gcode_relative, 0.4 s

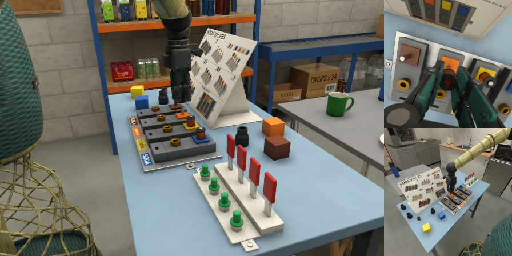R 638 -132 111, 0 0 -100, 4 -100 0, 23. Base. Camera 445 -998 405, 23 88 -42, 96 -27 -4

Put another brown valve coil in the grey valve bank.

G91 G1 X1.5 Y-0.1 Z-15.3 A0.0 B0.0 C0.0 S0.4
